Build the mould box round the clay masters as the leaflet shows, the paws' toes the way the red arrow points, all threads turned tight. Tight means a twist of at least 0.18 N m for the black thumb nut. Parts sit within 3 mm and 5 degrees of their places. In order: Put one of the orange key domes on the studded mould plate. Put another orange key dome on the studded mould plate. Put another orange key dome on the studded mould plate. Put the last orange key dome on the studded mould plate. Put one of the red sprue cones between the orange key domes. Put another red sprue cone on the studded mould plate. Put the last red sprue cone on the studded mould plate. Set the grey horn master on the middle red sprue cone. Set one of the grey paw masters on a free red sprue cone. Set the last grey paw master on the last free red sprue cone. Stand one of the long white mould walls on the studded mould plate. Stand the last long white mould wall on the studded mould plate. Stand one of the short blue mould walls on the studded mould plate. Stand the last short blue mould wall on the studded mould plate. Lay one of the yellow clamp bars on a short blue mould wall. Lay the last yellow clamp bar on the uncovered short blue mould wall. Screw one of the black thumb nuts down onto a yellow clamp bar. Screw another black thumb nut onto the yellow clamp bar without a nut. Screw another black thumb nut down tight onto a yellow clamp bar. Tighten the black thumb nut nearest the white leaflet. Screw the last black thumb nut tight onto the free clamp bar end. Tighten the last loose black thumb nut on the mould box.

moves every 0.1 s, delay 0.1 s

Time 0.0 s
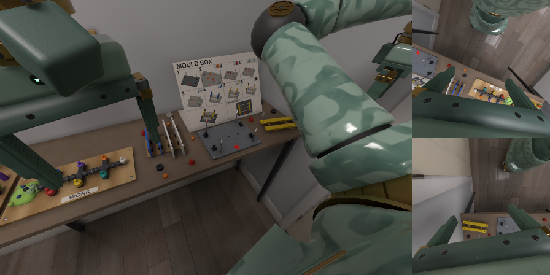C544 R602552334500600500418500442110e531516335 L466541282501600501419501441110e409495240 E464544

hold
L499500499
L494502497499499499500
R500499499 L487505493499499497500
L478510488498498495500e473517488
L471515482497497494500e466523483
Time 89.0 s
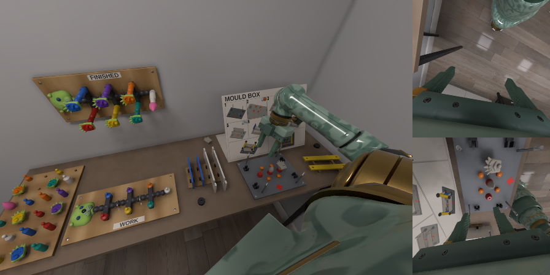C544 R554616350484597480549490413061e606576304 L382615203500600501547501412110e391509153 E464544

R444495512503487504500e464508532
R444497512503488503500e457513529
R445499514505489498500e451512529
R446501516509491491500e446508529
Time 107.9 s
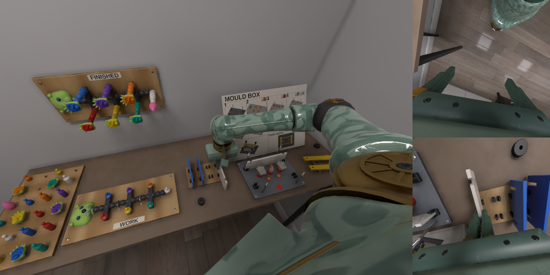C544 R513633343500600500403500477005e582561332 L382616203500600501547501412110e391509153 E464544

R514459489499520500500
R522460485499527500500
R530466482500531499500
R539476484500535499500
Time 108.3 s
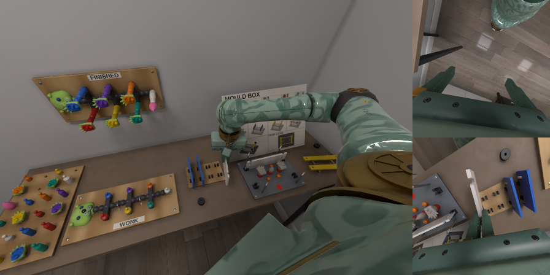C544 R519616339499600500400499503005e590552329 L382616203500600501547501412110e391509153 E464544

R547485487499538500500
R553495491499540500500
R554502494499540499500
R553508496499538499500
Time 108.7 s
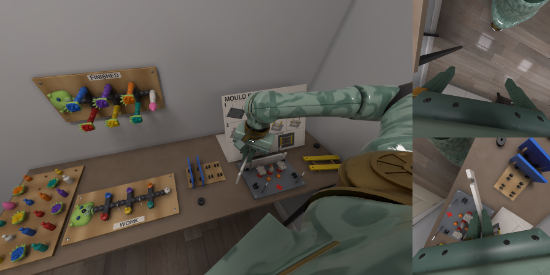C544 R541610333500600500421500561005e611540311 L382616203500600501547501412110e390509153 E464544

R551514497500536500500e524482459
R547523497500533500500
R540530496500528500500
R528530497500517499500
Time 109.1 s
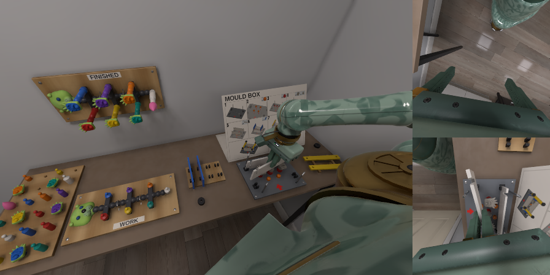C544 R560616332500600500458500591005e618534299 L382615203500600501547501412110e391509153 E464544

R517525498501507499500
R508515499
R502504499500500500500
hold
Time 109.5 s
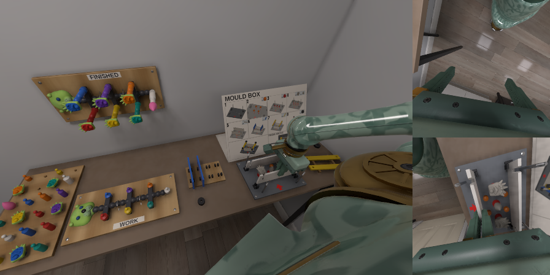C544 R568627331500600500473500596005e619533297 L382615203500600501547501412110e391509153 E464544

hold
R500503500500501499500
R500507501
R500508501500500498500
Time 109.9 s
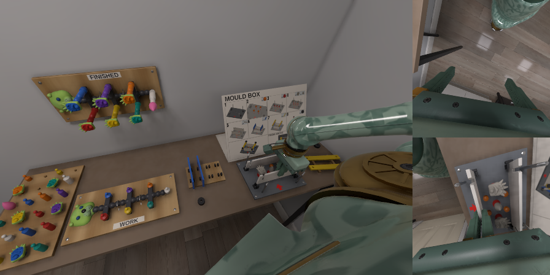C544 R568627331501600500474500597005e619533297 L382615203500600501547501412110e391509153 E464544

R500508500
R499508499501500499500
R499507499501500499500
R499505499
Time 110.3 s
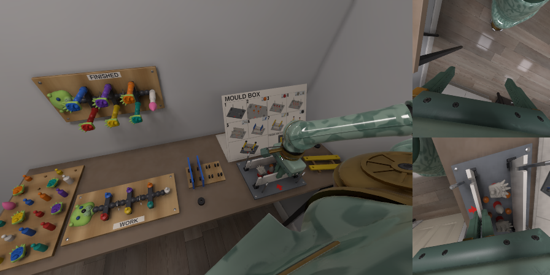C544 R568631331503600500474500597005e617535300 L382615203500600501547501412110e391509153 E464544

R499503499
R500502500499500501500
R500503500499500503500
R501504500499500503500
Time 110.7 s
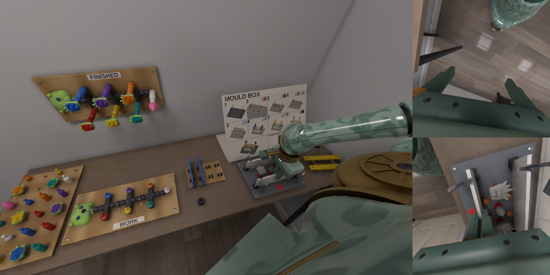C544 R568633331503600500474501597005e617535301 L382615203500600501547501412110e391509153 E464544

R501504500500500502500
hold
R500502500
hold
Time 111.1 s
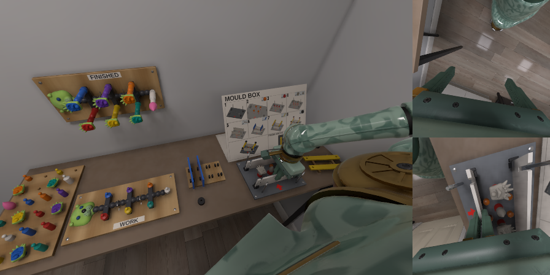C544 R568634331500600500474500597005e617535301 L382615203500600501547501412110e391509153 E464544

hold
R500500500
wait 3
R500500500500500500511
hold
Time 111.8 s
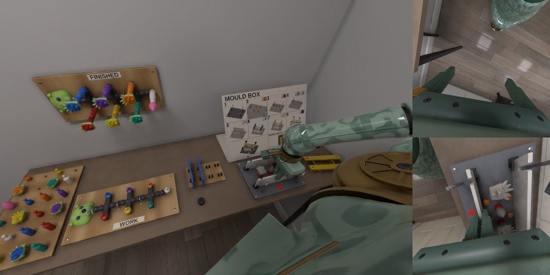C544 R568634331500600500474500597017e617535301 L382615203500600501547501412110e391509153 E464544

hold
hold
R500496500
R500487500
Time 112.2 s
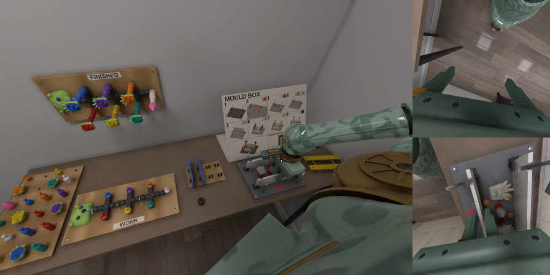C544 R568633331500600500474500597016e617535300 L382615203500600501547501412110e391509153 E464544

R494478501500498500500
R480475502500492500500
R466476504500484500500
R455478506500478500500
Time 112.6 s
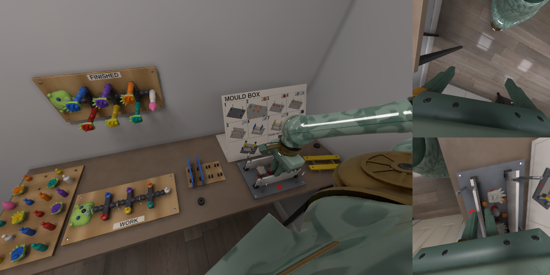C544 R562625332500600500466500594016e617534300 L382615203499600501547501412110e391509153 E464544

R449481506500474500500
R446486504500472500500
R444491503500470501508
R444495503500468501500
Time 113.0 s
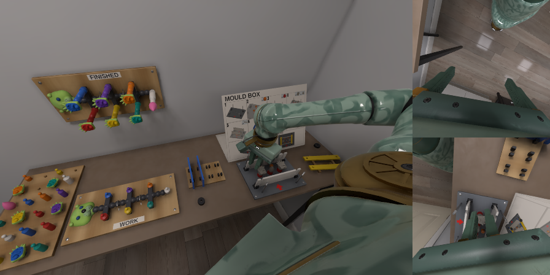C544 R540617334500600500432500573016e609542313 L382615203500600501547501412110e391509153 E464544

R444497502500468500500
R444499501500468500500e451519534
R444500502501468501500
R444502502501469501500
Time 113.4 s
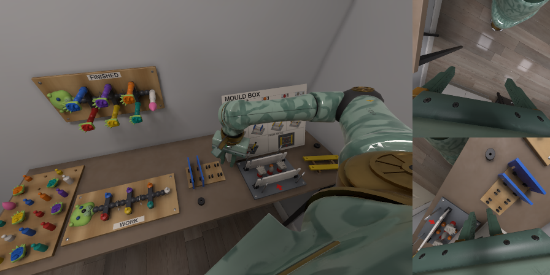C544 R512617335500600500404500526024e584554333 L382615203499600501547501412110e391509153 E464544

R445506501500471500500
R446511502500473500500
R451514503501477501500
R463517504501483501500
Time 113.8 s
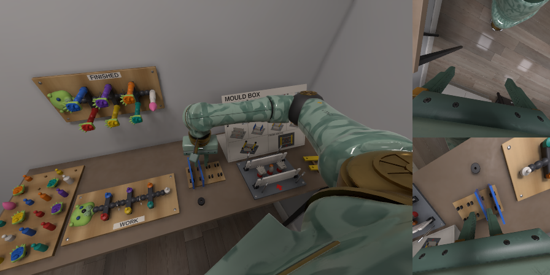C544 R492620336501600500401501490024e566559338 L382615203500600501547501412110e391509153 E464544

R477516503500489501500
R491509501
R499503501
hold
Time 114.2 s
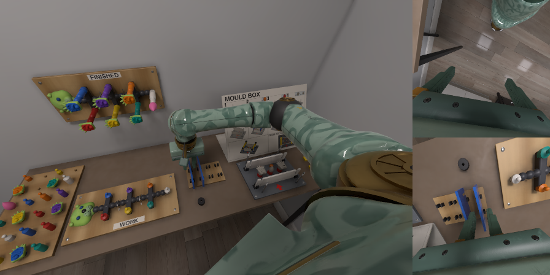C544 R483625337500600500403500476024e555564339 L382615203500600501547501412110e391509153 E464544

R501500500
hold
R501500500
R501505502
R502512503
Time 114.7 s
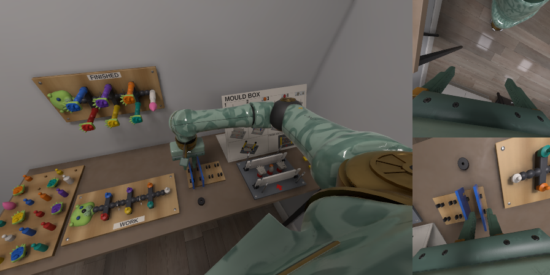C544 R483626338500600500403500476024e555565339 L382615203500600501547501412110e391509153 E464544

R502515503
R501514501
R500509500
hold
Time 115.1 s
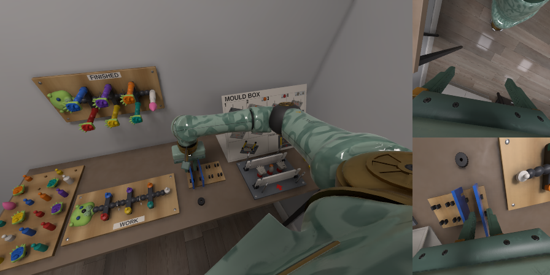C544 R483632338500600500403500476024e555567338 L382615203500600501547501412110e391509153 E464544

hold
R500499499500500500476
hold
hold
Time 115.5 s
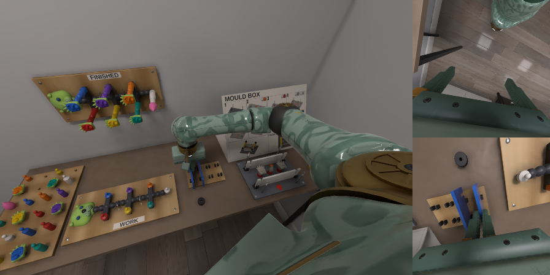C544 R483632339500600500403500476005e555568338 L382615203500600501547501412110e391509153 E464544

hold
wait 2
R500487500
R502474500
R510464500
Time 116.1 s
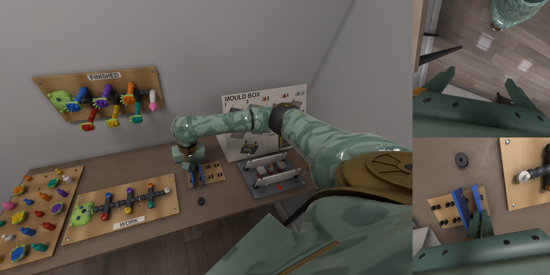C544 R483630338500600500403500476005e555567338 L382615203500600501547501412110e391509153 E464544

R519461500
R533469499500499500500
R544480498
R550490498
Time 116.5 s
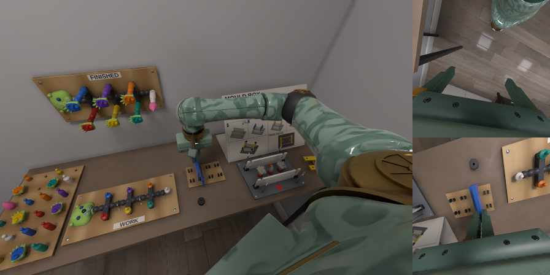C544 R492615338499600500403500476005e564558339 L382616203500600501547501412110e391509153 E464544

R552497498500499499500
R553500497
R553501496
R553500494500499500500
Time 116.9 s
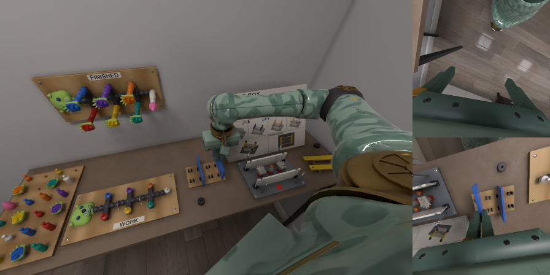C544 R513613337500600501403500475005e585553332 L382616203500600501547501412110e391509153 E464544

R552500493
R551501496
R549502500499499499500
R541502504
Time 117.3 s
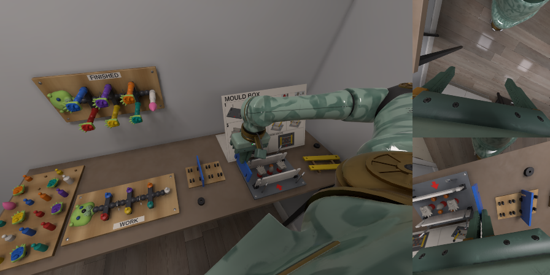C544 R538613335499600501404500474005e608542314 L382615203500600501547501412110e391509153 E464544

R530502505
R516502504
hold
hold
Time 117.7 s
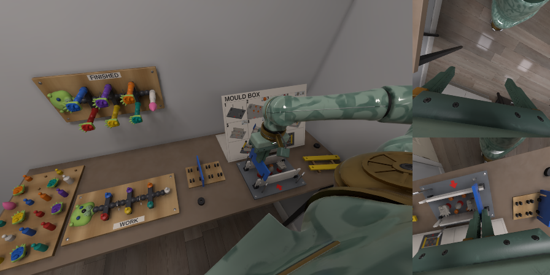C544 R549614336500600500404500473005e612538309 L382615203500600501547501412110e391509153 E464544

hold
hold
R500504500501501499500
R500510500
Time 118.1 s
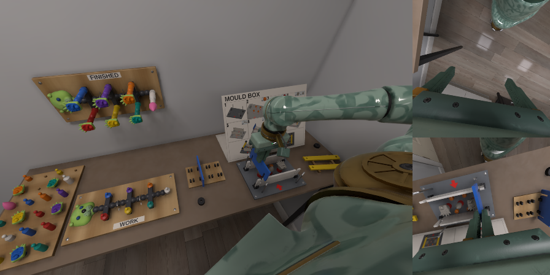C544 R549615337501600500404501473005e612538309 L382615203500600501547501412110e391509153 E464544

R500515500
R500519500
R500521500
R500520500
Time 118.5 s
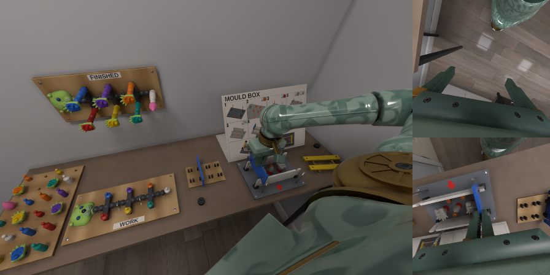C544 R549622337501600501404501474005e611540311 L382615203500600501547501412110e391509153 E464544

R500519500
R500518500
R501515500
R500510500
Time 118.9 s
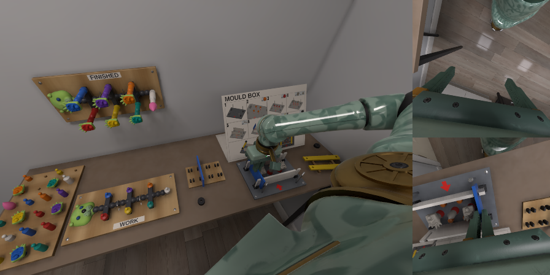C544 R549630337501600501404501474005e609543313 L382615203500600501547501412110e391509153 E464544

R500505499
hold
hold
R500500500
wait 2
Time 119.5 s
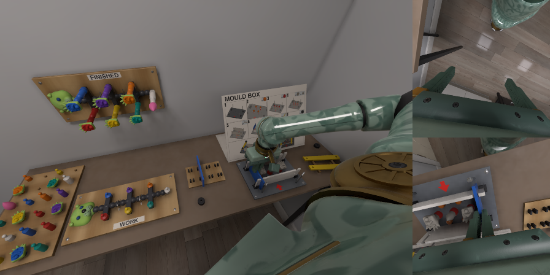C544 R549631337501600501404501474005e608543314 L382616203500600501547501412110e391509153 E464544

hold
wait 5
R500500500500500500511
hold
hold
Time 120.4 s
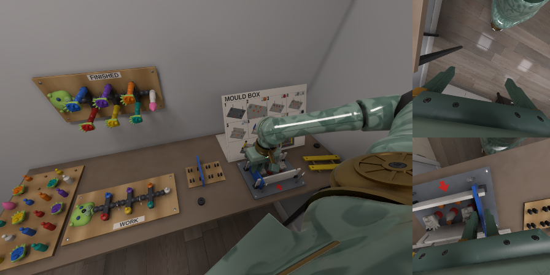C544 R549631337501600501404501474016e608543314 L382615203500600501547501412110e391509153 E464544

hold
R499496500
R497489499
R489483500
R476479501500501500500
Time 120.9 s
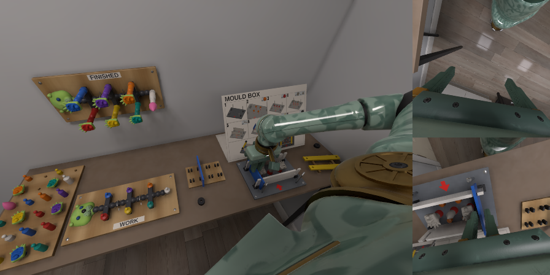C544 R547627337501600501403501474016e608543314 L382615203500600501547501412110e391509153 E464544

R464480502
R456484502
R452489502500500500508
R450492501500501501500
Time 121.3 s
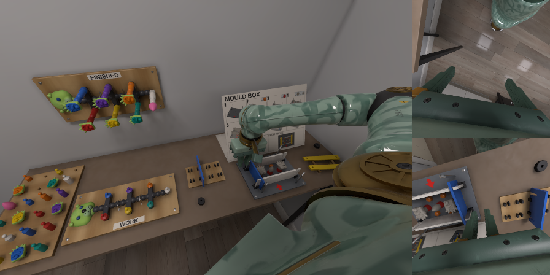C544 R529620338501600501403501475024e598550324 L382615203500600501547501412110e391509153 E464544

R450495501
R450498501
R451502501
R452507501
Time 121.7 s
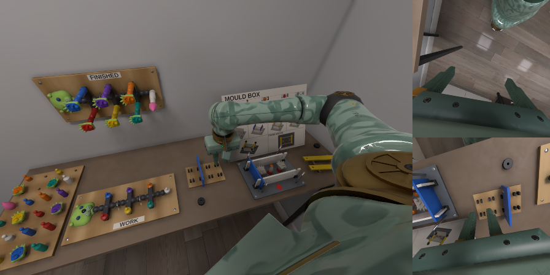C544 R507619339501600501403501475024e578558334 L382615203500600501547501412110e391509153 E464544

R459511502500501501500
R470514503
R483512502500500501500
R494506501
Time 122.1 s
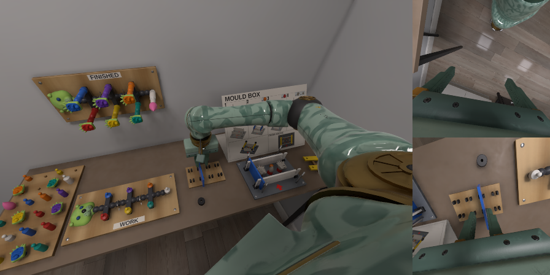C544 R493625340500600500403500476024e565563337 L382615203500600501547501412110e391509153 E464544

R499501500
hold
hold
R501507502
R501514504
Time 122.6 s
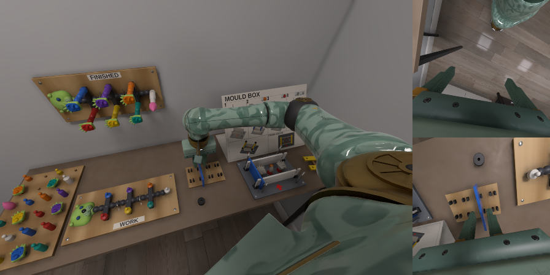C544 R493625340500600500403500476024e565564337 L382615203500600501547501412110e391509153 E464544

R501515503
R501513501
R500508500500500500500
hold
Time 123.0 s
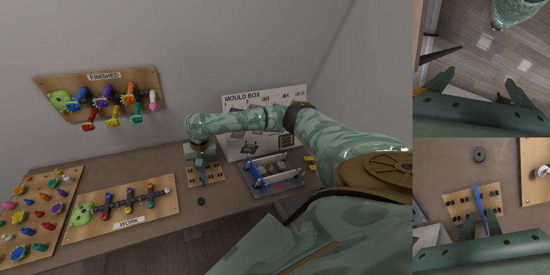C544 R493632341500600500403500476024e564567336 L382615203500600501547501412110e391509153 E464544

hold
R501499499500500500476
hold
hold
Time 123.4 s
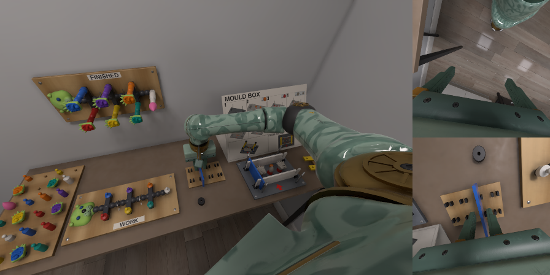C544 R493632341500600500403500476013e564567336 L382615203500600501547501412110e391509153 E464544

hold
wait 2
R501489500
R504477500
R516471501
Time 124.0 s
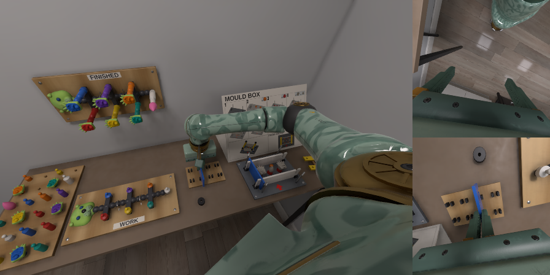C544 R493630341500600500403500476005e565566336 L382615203500600501547501412110e391509153 E464544

R530471502
R541471502
R547473502
R550475502500499499500
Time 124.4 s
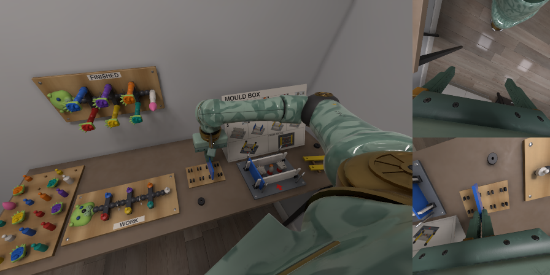C544 R507616342499600501403500476005e582555334 L382615203500600501547501412110e391509153 E464544

R551476502
R552479502499499499500
R553482502499499500500
R555486501500499500500
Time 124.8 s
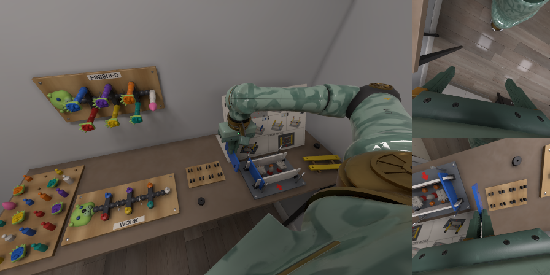C544 R529607342500600500403500475005e601545322 L382616203500600501547501412110e391509153 E464544

R556490501
R555498501500499499500
R555505501e526482460
R554511502e521487463
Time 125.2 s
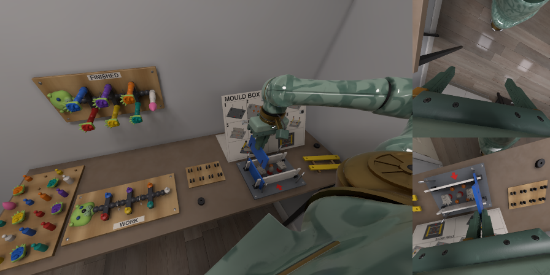C544 R550604343500600500404500474005e613537308 L382615203500600501547501412110e391509153 E464544

R553514503
R553515506
R551515509
R542513509
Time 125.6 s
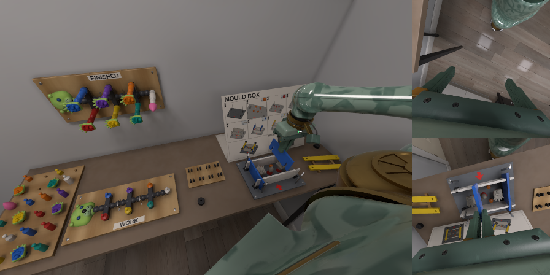C544 R576611345499600500404499474005e621532292 L382616204500600501547501412110e390510153 E464544

R531510508e503502492
R517505505
hold
hold
